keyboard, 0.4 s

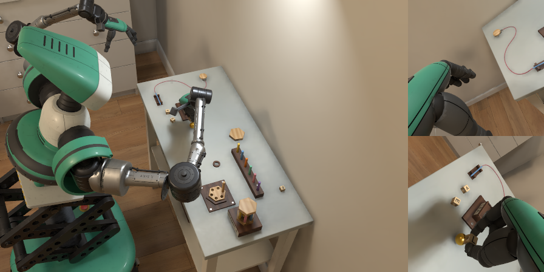R 3 1213 1127, 19 98 3, -52 7 85, 4, tips 15 34 125, 15 60 126, 7 45 63, -10 43 56, -22 41 51. L -285 1094 1392, -1 100 0, -90 -1 -44, 96, tips 15 12 123, 21 -106 124, 4 -106 125, -13 -107 122, -28 -104 102. Base. Camera 1298, 3 76 65, 100 -4 0

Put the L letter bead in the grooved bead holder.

R> a7 w31 k2 e33 x4
